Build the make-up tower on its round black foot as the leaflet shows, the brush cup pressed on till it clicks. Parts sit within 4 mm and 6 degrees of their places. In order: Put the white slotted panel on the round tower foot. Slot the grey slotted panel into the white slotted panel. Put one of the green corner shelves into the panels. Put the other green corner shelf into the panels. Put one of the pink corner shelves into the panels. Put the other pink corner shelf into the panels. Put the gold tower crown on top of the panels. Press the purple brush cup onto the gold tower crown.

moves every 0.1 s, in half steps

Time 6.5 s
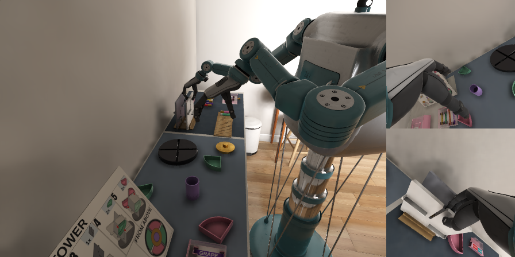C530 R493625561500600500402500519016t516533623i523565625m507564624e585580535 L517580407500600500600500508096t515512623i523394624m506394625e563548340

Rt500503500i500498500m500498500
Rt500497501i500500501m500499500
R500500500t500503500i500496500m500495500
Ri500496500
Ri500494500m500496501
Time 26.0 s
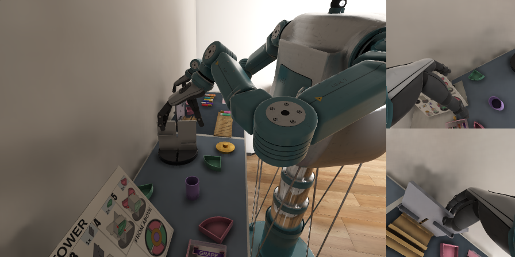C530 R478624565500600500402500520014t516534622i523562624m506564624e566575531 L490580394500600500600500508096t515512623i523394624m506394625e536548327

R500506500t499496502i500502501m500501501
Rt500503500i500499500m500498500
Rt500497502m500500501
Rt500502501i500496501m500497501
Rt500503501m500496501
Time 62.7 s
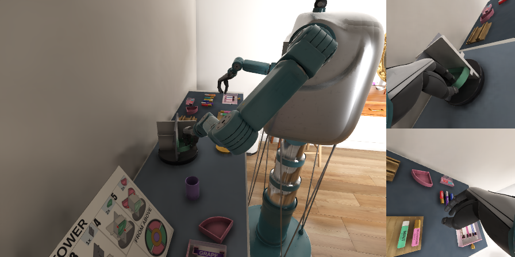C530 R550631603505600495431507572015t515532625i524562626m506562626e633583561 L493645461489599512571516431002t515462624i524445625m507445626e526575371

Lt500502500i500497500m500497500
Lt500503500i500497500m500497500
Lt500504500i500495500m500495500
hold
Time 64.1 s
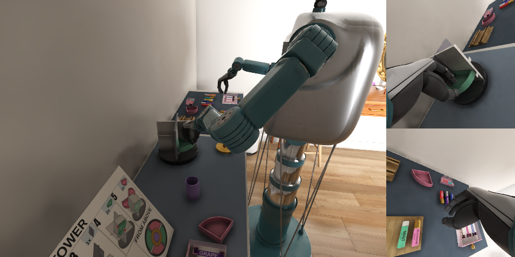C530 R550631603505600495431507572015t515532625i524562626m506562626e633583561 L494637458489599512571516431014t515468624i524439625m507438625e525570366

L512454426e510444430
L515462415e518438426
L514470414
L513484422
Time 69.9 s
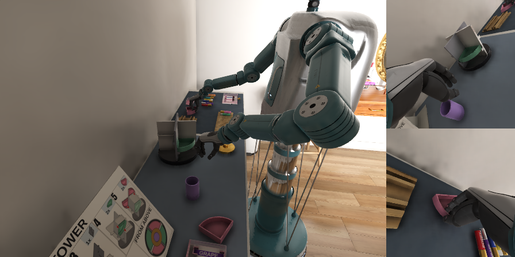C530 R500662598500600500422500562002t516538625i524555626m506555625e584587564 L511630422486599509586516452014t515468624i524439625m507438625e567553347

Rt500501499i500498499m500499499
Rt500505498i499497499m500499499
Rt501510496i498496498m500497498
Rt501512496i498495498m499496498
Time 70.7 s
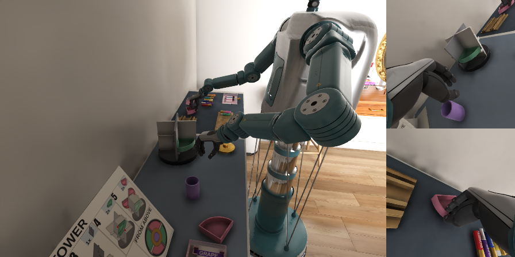C530 R500660598500600500421500561000t515539624i523553626m506554625e585588565 L511628422488599510584516448020t515471624i524436625m507435625e567552347

R502440486501480503500 L504466480497532495500i500498500
R506430475501472503500 L506468468499540491500
R509442467501472503500 L505482466500534494500
R509464465500478500500 L504496470501526496500
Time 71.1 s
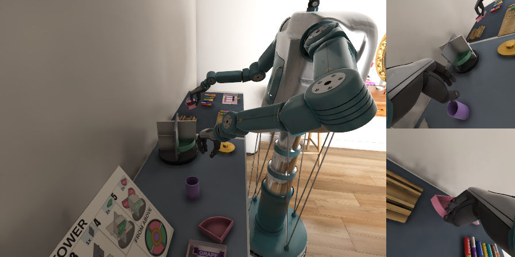C530 R502647592498600501411498546000t515540624i523554626m506554625e595588571 L512623416494599511569512429022t515472624i524434625m507435625e568541343

R509476467500482500500 L505506472499524496500
R508476469499482502500 L504506470497522495500
R511478468499482502500 L504508470499522497500
R511480461499482502500 L506512468499522497500
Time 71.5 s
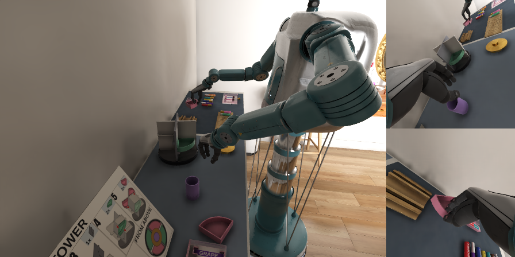C530 R504643585497600501406497534000t515540624i523554626m506554625e600588573 L513625409498599511557510419022t515472624i524434625m507435625e568538343

R513484454500482500500 L506518462499524497500
R514486452500482500500 L507524458497528495500
R514486450499480502500 L508526456497530495500
R516484434499474502500e522498509 L511536447497534495500
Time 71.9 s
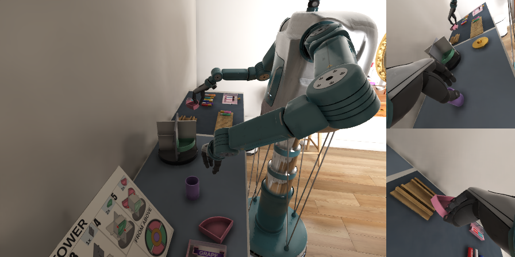C530 R507639574496600501402496520000t515540624i523554626m506554625e604588574 L515630400503600509540507409022t515472624i524434625m507435625e568539343

R520486412499468502500e523500507 L514548431497540495500
R521486397499466502500e516502501 L515556421495544496500
R516486394499464504500 L514560420495544496500
R509484396499464504500 L514556427495540496500
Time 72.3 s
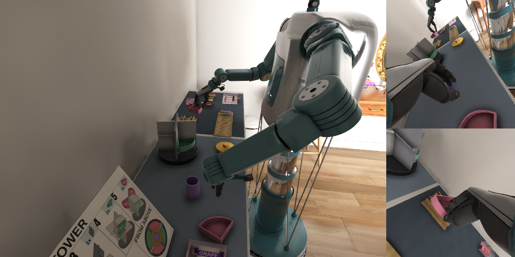C530 R511636553494600500400494495000t515540624i523554626m506554625e608589575 L518642383509600504511503401022t515472624i524434625m507435625e564545346

R503484396499462502500 L512550437495536496500
R494480397499462502500m500494497 L510536451494526498500
R488480397499462504500 L505526466496518499500
R483480398497462503500 L502514480496510499500
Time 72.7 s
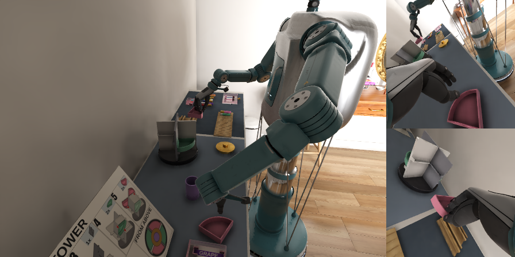C530 R509632531492600498406492467000t515540624i523554626m507554625e602590571 L520649374511599500493501400022t515472624i524434625m507435625e560552350

R479482398497464503500
R472480400497464503500 L501502498
R467480403497464501500
R464480410499466502500
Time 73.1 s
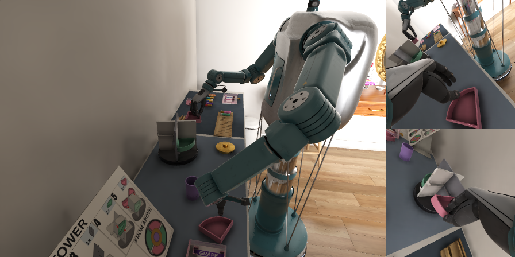C530 R503628509492599494418490444000t515540624i523554626m507554625e590590564 L520649373511599499492500400022t515472624i524434625m507435625e559552351

R465482421497470503500 L500500500500502500500
R473486441497478501500
R481490462497484501500 L500500500
R488494479
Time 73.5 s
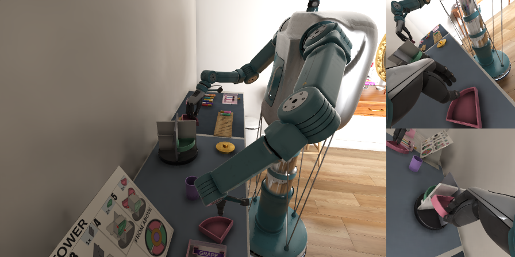C530 R498626498492599492428488432000t515540624i523554626m507554625e579587558 L520649373511599499491500400022t515472624i524434625m507435625e559553351

R495498490
R499500497500500500500
hold
hold
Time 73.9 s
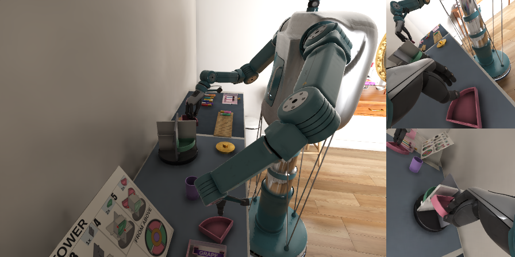C530 R498626497492599491428488432000t515540624i523554626m507554625e578587557 L520649373511599499491500400022t515472624i524434625m507435625e559553351

R490510492496496501500
R482520484492494499500
R479520480492496499500
R482516484494498500500
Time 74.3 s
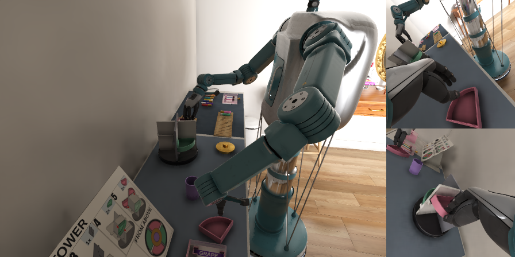C530 R494629494492599486430485430000t515540624i523554626m507554625e576587554 L520649373511599499491500400022t515472624i524434625m507435625e559553351

R489514488
R496514494
R498510499
R500506500
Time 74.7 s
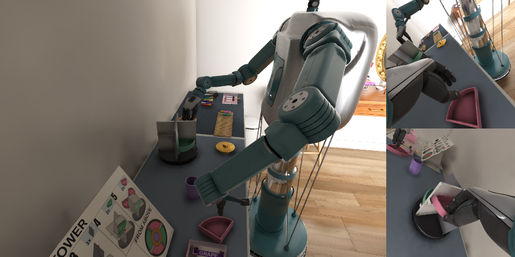C530 R493632493492599486430484430000t515540624i523554626m507554625e575587552 L520649373511599499491500400022t515472624i524434625m507435625e559553351

hold
hold
hold
Rt500505499i500497499m500497499
Rt500499500i500499500m500499500
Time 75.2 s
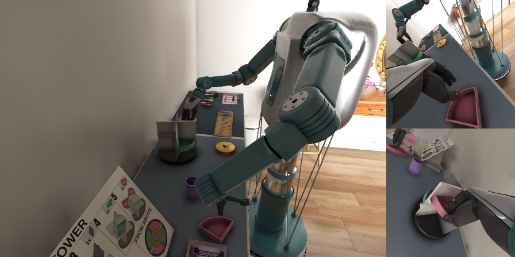C530 R493632493492599486430484430000t515539624i524554626m507554625e575587552 L520649373511599499491500400022t515472624i524434625m507435625e559553351

Ri500501500m500501500
Rt500499500i499502500m500502500
Rt500499500i499503500m500503500
Rt500498500i500503500m500503500
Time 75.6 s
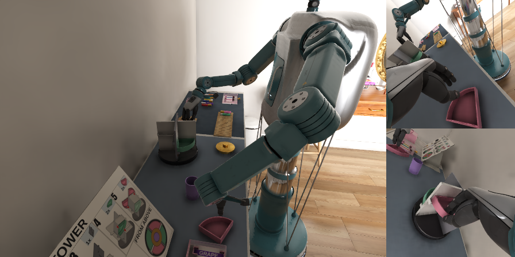C530 R493632493492599486430484430004t515537625i523556626m507556625e575587552 L520649373511599499491500400022t515472624i524434625m507435625e559553351

Rt500494500i500506500m500506500
hold
Rt500497500
Ri501501500
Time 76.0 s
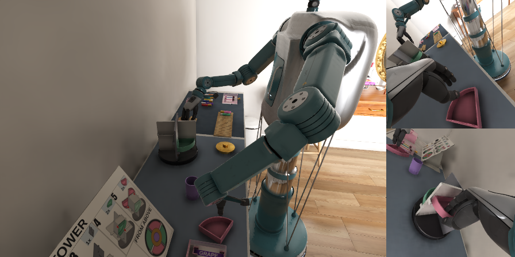C530 R493632493492599486430484430015t515532625i524562626m507562625e575587552 L520649373511599499491500400022t515472624i524434625m507435625e559553351

hold
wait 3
R500482500t500495500i500505500m500504500 L499516497499498502500t500499500i500501500m500501500
R502466501502498501500t500490500i500510500m500510500 L499532497t501495499i500503499m500503499
R512464508508496502500t500486500i500514500m500514500 L498544499t500498500i500502500m500503500
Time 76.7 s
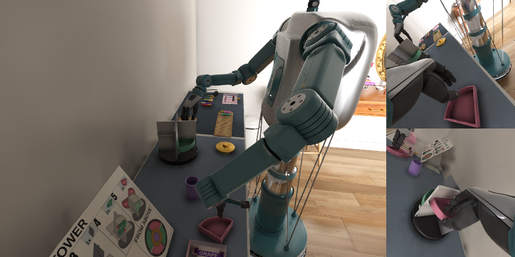C530 R493628493492599486430484430024t515528625i524566626m507566625e575586553 L520653373510599499492500400020t515470624i524435625m507436625e559555352

R530474518511492506500 L497548501t500499500m500501500
R553494532515490507500 L499544502t500496499i499502500m500502499
R570514542518488510500 L500534500t500497500i500504500m500503500
R584532540519486513500 L500518500t500498501i500504500m500504500
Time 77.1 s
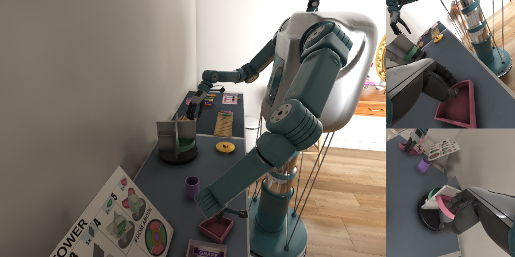C530 R503626499487599496436488424044t515517625i524576626m507577625e582587562 L520662373510599499492500400013t515467623i523438625m507439625e556563358

R591542530519486513500 Lt500499501i500504500m500504500
R593548505521486513500 Lt500497500i500505500m500505500
R593550480522484516500 Lt500496500i500505500m500504500
R588550455520484517500 Lt500496500i500505500m500504500
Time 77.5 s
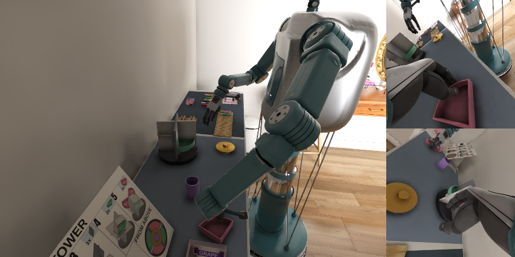C530 R522636502476597509446494416044t515517625i524577626m507577625e598591568 L520662373510599499492500400005t515464624i524444625m507444625e556563358

R583548441518484516500 Lt500496500i500505500m500505500
R572542435517486514500 Lt500496500i500504500m500505500
R558536439515490513500 Lt500499500i500501500m499500500
R541528452511492510500 Lt500495498i499502499m499501499
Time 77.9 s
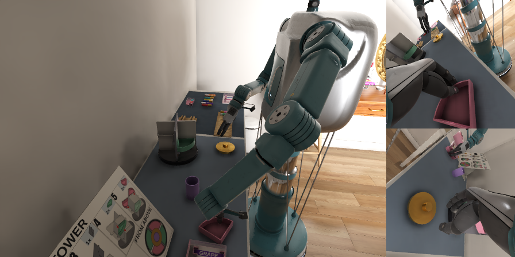C530 R537645489464592517455499411044t515517625i524577626m507577625e609597560 L520662373510599499492500400000t515462625i524447626m507447626e556563358

R527518469506494506500 Lt501491497i499503498m499503498
R514508483 Lt501490496i499505498m500504497
R504504493
R501502498500500500500 Lt501490497i499505498m500505498
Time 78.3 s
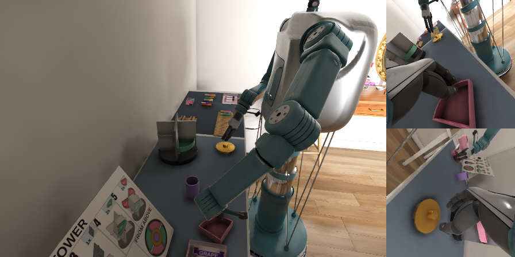C530 R541647485461590519457500410044t515517625i524577626m507577625e611599556 L520662373510599499492500400000t515461624i524448625m506447625e556563358

hold
hold
L497482501500498500500
L492464504500494500500
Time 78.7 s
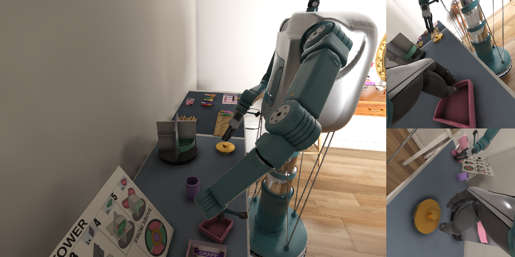C530 R541647485461590519457500410044t515517625i524577626m507577625e611599556 L520661373510599499493500400000t515461624i524448625m507447625e556562357

L477450513500484500500
L458442524500472500500
L438440536500460500500
L425442543500454500500
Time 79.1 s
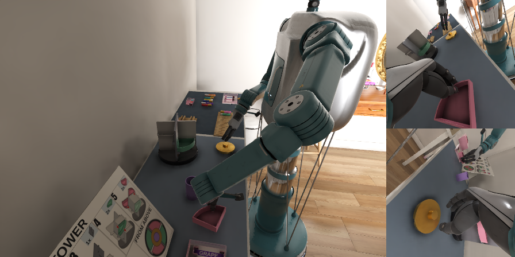C530 R541647485461590519457500410044t515517625i524577626m507577625e611599556 L511650378510599501512499401000t515461624i524448625m507447625e558554352

L419444547500450500500e484470497
L419446547498448499500
L421448550498446499500
L423450555500444500500
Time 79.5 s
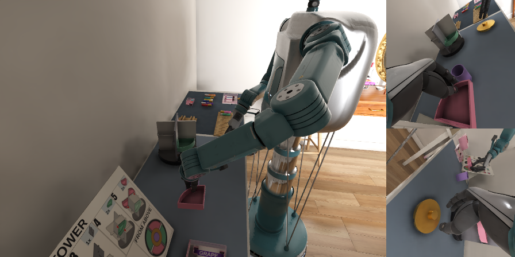C530 R541647485461590519457500410044t515517625i524577626m507577625e611599556 L494638388510599503548498412000t515461624i524448625m507447625e554548352

L426450558500444500500
L429450561501444498500e463462517
L439454558501450498500e456452524
L450458555500456500500
